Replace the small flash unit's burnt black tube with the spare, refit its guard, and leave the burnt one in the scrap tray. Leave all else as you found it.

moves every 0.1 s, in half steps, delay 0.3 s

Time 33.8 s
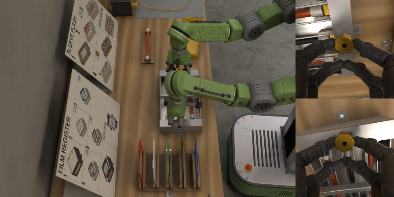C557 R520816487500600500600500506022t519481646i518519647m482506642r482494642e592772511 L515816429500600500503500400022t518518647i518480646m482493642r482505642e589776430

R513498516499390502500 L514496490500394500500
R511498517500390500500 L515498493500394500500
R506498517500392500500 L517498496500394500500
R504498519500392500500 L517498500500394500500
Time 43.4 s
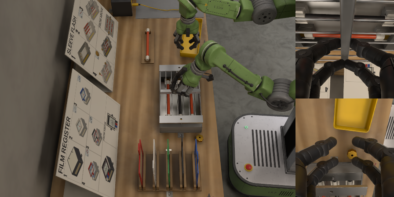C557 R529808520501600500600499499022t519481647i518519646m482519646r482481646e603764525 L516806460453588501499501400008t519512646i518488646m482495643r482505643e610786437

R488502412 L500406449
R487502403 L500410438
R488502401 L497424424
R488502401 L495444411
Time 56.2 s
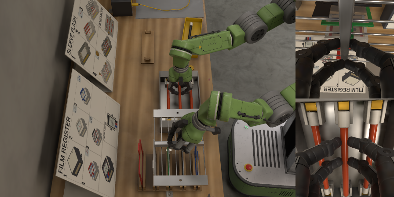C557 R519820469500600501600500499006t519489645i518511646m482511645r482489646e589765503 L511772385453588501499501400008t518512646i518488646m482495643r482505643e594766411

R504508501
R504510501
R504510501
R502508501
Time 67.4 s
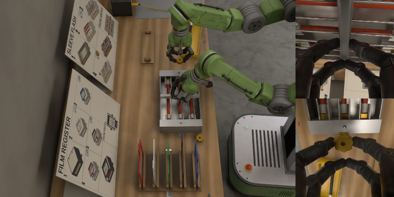C557 R520800497500600500400500500022t518480646i518517646m482507642r482495642e590765515 L516817460453588506498506400008t519511646i518487647m482495644r482505643e613794436

Lt499500500i500501500m500500501r500500501
L504500501t500501500i500499500m500499500r500501500
L504498501i500501500m500501500r500499500
L503488499i500500499m500500499r500500499
L503474497t500501499i500499499m500499499r500501499
L509462482500498500500t500508500i500492499m500490500r500510500
L519458460501494496500t500512501i500488500m500485502r500515502
L528464442511474489500t500509501i500491500m500485502r500514502
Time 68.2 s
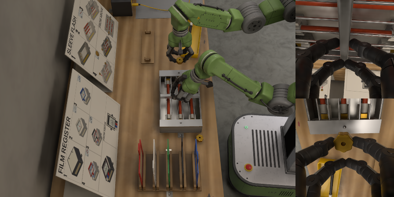C557 R520800497500600500400500500022t518480646i518517646m482507642r482495642e590765515 L516815460453588506498506400012t518513646i518485647m482493644r482507644e612793436

L533478431523446479500m500490502r500510502
L535492430528426470500
L534500432527416468500t500501500
L536504434524410466500
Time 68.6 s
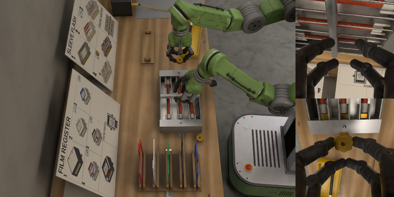C557 R520800497500600500400500500022t518480646i518517646m482507642r482495642e590765515 L521807450457590505513512402033t518524646i518475647m482479646r482521645e612791434

L536504434519408467500m500499500
L536504432512408468500r500501500
L537506431508408469500
L531512430504422474500
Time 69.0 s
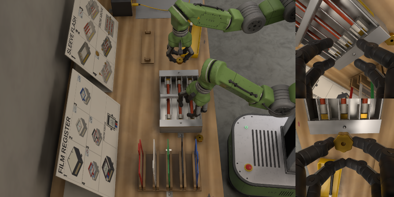C557 R520800497500600500400500500022t518480646i518517646m482507642r482495642e590765515 L529808435477597503572519433034t518525646i518475646m482476646r482524646e609786430

L524524432501444481500
L515528444498468489500
L508522462498488495500
L503512482
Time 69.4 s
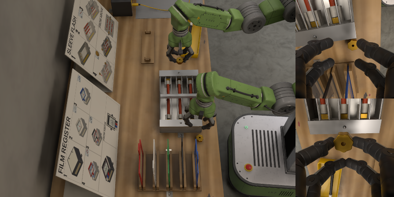C557 R520800497500600500400500500022t518480646i518517646m482507642r482495642e590765515 L536810420497600501599503489034t518525646i518475646m482475646r482525646e608778427

L502504494
Le515464501
hold
hold
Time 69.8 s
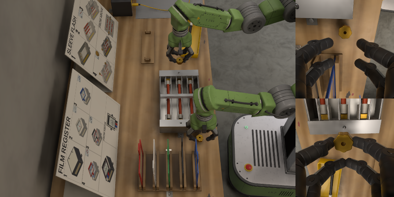C557 R519800497500600500400500500022t518480646i518517646m482507642r482495642e590765515 L537815412501600500600499499034t518525646i518475646m482475646r482525646e608779425

R499500502500482500500
R496502500500452500500
R492502499500430500500
R491502496500416500500
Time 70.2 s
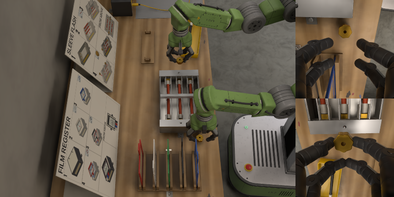C557 R520800497500600500400500499022t518480646i518517646m482507642r482495642e590765515 L537815412501600500600499499034t518525646i518475646m482475646r482525646e608779425

R491504495500410500500 L504508501499498502500
R492502493499410502500 L503522503
R493502489497412501500 L503534503e506516502
R496504488500410500500 L504540501e510514502
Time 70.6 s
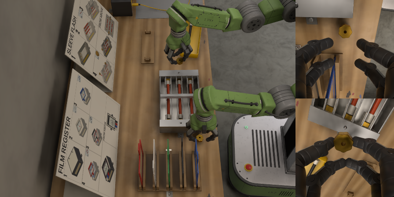C557 R517802496500600500416500446022t518480646i518517646m482507642r482495642e588762514 L537815412500600500600500499034t518525646i518475646m482475646r482525646e608780426

R498504489500410500500 L504542501e510520502
R501504487500410500500 L501540503
R502502488499410502500 L501534503t500494500i500506500m500506500r500494500
R505504487499410502500 L502526501t500492500i500507500m500507500r500493500
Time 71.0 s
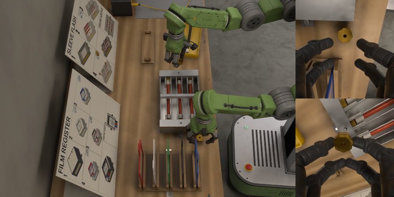C557 R516803494500600500470500405022t518480646i518517646m482507642r482495642e588759513 L538823413500600500600500500034t518525646i518475646m482475646r482525646e610784426

R507504488500410500500 L504516501t500496499i500506499m500506499r500494499
R509504488500410500500 L504506501t500493497i500512496m500512496r500488496
R512504492500410500500 Lt500489495i500519492m500517493r500483493
R514504492500410500500 Li500518493m500515494
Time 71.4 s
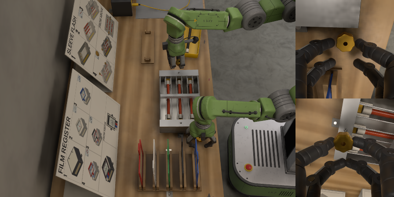C557 R516804490500600500538500407022t518480646i518517646m482507642r482495642e588757512 L537831413500600500600500500025t518520647i518479647m482480647r482520646e611788426

R515504495500410500500 Lt500487496i500519493m500511496r500490496
R517504496500410500500e513484501 Le498502499
R516504497500410500500 L502490501
R515504499500410500500e512498502 L502480501m500505498e496498499
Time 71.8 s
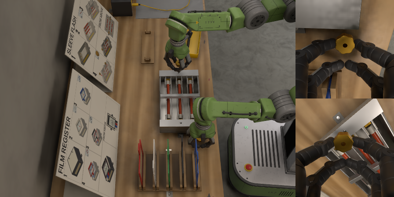C557 R518805488500600500588500453022t518480646i518517646m482507642r482495642e591755512 L537831413500600500600500500022t518519645i518481645m482494641r482507641e611788426

R518504505500410500500 L502464501
R517502506500410500500 L502446501
R514504508500410500500 L497430507500488500500
R514506509500410500500 L490420515500470500500
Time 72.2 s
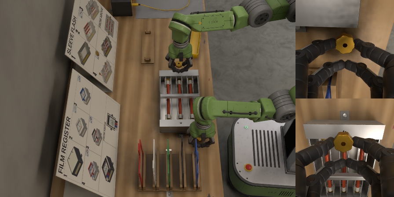C557 R521807487500600500598500520022t518480646i518517646m482507642r482495642e594753512 L538828413500600500600500500022t518519646i518481646m482494642r482507641e610787426

R512504513500410500500e508516507 L479428526500446500500
R510504514500410500500 L468448535500422500500
R508504514498410499500e504510506 L463462542500410500500
R505504515498410499500e502510507 L461470545502408501500
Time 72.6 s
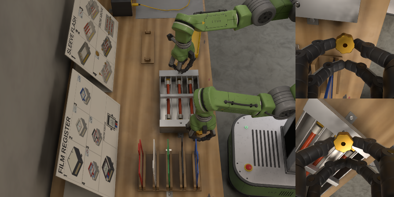C557 R523808489500600500563500578022t518480646i518517646m482507642r482495642e597754513 L536813415499600500599501516022t518519646i518481646m482494642r482507641e606777426

R503504514500418500500 L467476541501422503500
R502504511500430500500 L478482530501444503500
R502500507499454502500 L487488517502466501500
R503498503499480502500 L497494507500486500500
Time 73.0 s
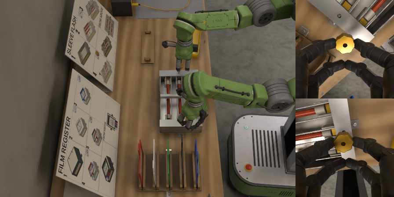C557 R524809492500600500500500600022t518480646i518517646m482507642r482495642e598755515 L527806424500600500568500573022t518519646i518481646m482494642r482507641e598771428

hold
hold
R501500503500498500500 L502500501501502503500
R500504506500478500500 L500512500502506501500
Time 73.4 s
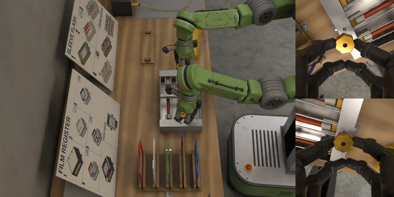C557 R524810493500600499471500596022t518480646i518517646m482507642r482495642e598754515 L524804427500600500551500586022t518519646i518481646m482494642r482507641e596769429

R497508507502454501500t500515494i500481493e494506500 L497528501500512500500e496512499
R496512509502440501500e493512502 L495538502499514502500e502516501
R496516509500438500500e496506500 L495540502499514502500e498524499
R497516507500456500500e493506502 L497530501500510500500e497514501
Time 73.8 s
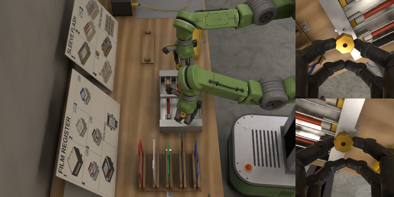C557 R524811494500600500460500592022t518480646i518517646m482507642r482495642e598755515 L524806427500600500553500585022t518519646i518481646m482494642r482507641e596771429

R499512504500480500500 L502520501
R502510501500494500500 L504514501
R504510500499502502500 L502512501501504503500
R507506498499522502500 L499504497499524502500
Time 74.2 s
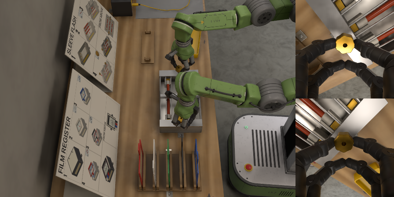C557 R522814495500600501429500571022t518480646i518518647m482507642r482495642e597756516 L523814427500600500561500580022t518519646i518481646m482494642r482507641e597774429

R506502496500548500500 L497500497500548500500
R507502492500580500500 L491502495500578500500
R509500488500602500500 L488500493499602502500
R506500485500612500500 L486500497497612501500
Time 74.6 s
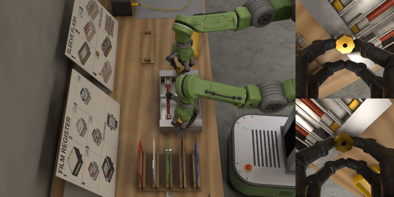C557 R523816495500600500437500578022t518480646i518518647m482507642r482495642e597758516 L522816426499600500570500571021t519518646i518481646m482494642r482507641e597775429

R502500484500614500500 L485500501497614501500
R499500485499614502500 L485500505497614501500
R495500485499614502500e488508491 L486500508499614502500
R492500488498614499500 L488500510500614500500
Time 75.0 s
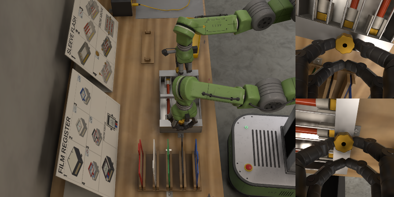C557 R524816491500600501509499600022t518480646i518518647m482507642r482495642e597763514 L519816425499600500600501502021t519518646i518481646m482494642r482507641e594771428

R488500491498614499500 L491500514497614501500
R487500495500614500500 L494500517497614501500
R486500497499614502500 L497500518499614502500
R485500501499614502500 L502500518500614500500
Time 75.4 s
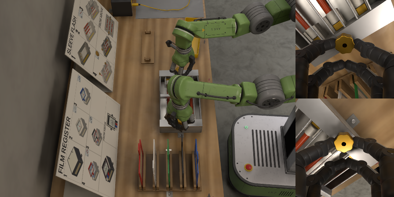C557 R522816488500600500582500557022t518480646i518518647m482507642r482495642e594765512 L516816427499600501566501425021t519518646i518481646m482494642r482507641e592766429

R485500505500614500500 L506500519497614501500
R486500508500614500500 L508500518499614502500e506480507
R488500510499614502500 L511500515500614500500e507480505
R491500514499614502500t500514495i500479492e493510502 L517502513498614499500e509496504
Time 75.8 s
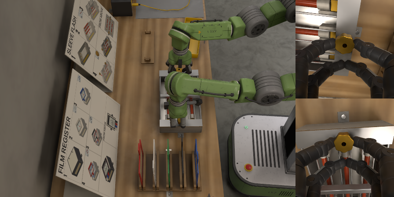C557 R519816487500600500597500475022t518480646i518518647m482507642r482495642e590768511 L515816430499600500485500401021t518518646i518481646m482494642r482507641e592762430

R494500517500614500500e490508505 L517500511499614502500
R497500518500614500500 L519502507500614500500
R499500519500614500500 L520502503498614499500
R504502519500614500500 L520500499499614502500
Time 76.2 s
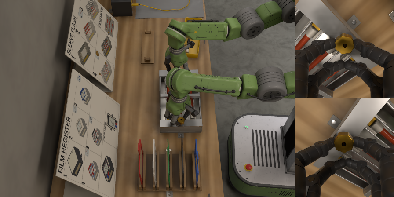C557 R516816489500600500543500410022t518480646i518518647m482507642r482495642e588770512 L517816433499600500415499448021t518519646i518481646m482494642r482507641e595760431

R508500518502614501500 L519500494500612500500
R511500515501614503500 L518502492498612499500
R514500514499614502500 L515502489498614499500
R517500511500612500500 L512500485500614500500
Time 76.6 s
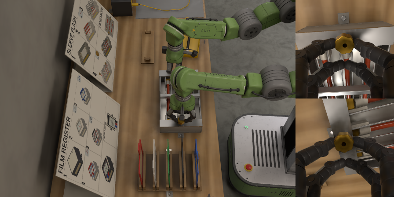C557 R515816493500600500458500409022t518480646i518518647m482507642r482495642e588774513 L520816434499600501405499531021t518519646i518481646m482494642r482507641e599757431

R516502508501608498500t501510496i499484494m500494497r500506497 L510502485500610500500t500490496i500514495m500504498r500496498
R513502505500588500500t500503499i500494498m500498499r500502499 L507502488500590500500t500497499i500505499m500501500r500499500
R510502502500558500500t500499500i500501500m500501500r500499500 L504502491500558500500t500501500i500499500m500499500r500501500
R504500501500506500500t500499500m500501500r500499500 L501502498500506500500t500501500i500499500m500499500r500501500
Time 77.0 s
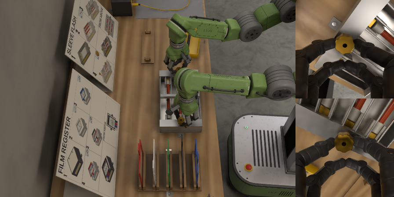C557 R518816496500600500404500473022t518480646i518518647m482507642r482495642e589778515 L523816431499600501462499592021t518519646i518481646m482494642r482507641e601758430

R497500501500456500500t500499500i500502500m500502500r500498500 L500500506500456500500t500502500i500498500m500498500r500502500
R492500499501416498500t500498500i500502500m500502500r500498500 L497498514500416500500t500502500i500498500m500498500r500502500
R489498494500392500500t500495500i500505500m500507501r500492501 L496496516500392500500t500503500i500496500m500496500r500504500
R489496489500384500500t500495500i500505500m500511503r500486503 L492496514500384500500t500503500i500496500
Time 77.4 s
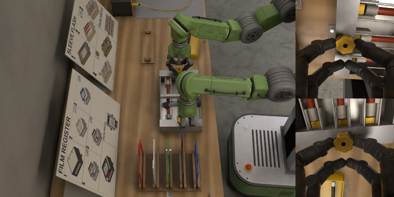C557 R519816496500600500400500498026t518478646i518519647m482509643r482494643e590779515 L524817430499600501487499599025t519521646i518479646m482493642r482508642e601760430

R490496488500384500500t500498500m500511503r500486503 L489498513501382498500t500501500i500498500m500493502r500507502
R492496486500382500500t500502500i500501499m500509502r500490502e494472493 L486498510502382501500m500490503r500509503
R495498485500382500500r500494501 L485498505502382501500m500489503r500510503
R500498483499382502500i500499500m500503501 L487498501500382500500m500491502r500508502
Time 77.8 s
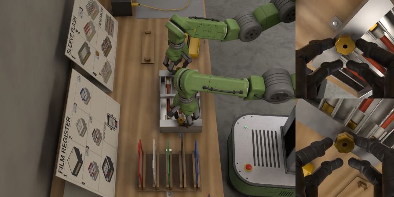C557 R517817495501600500433501426036t518473646i518525647m482517645r482484645e588775514 L522817433499600500419499559033t519524646i518475646m482489642r482512642e598764431

R505498482499382502500m500502501r500498501 L486498497500382500500m500494502r500505502
R508498484500384500500 L485496494500384500500t500501500
R511498487500384500500 L488498491502384501500r500502501
R515498489500382500500 L492498488502382501500
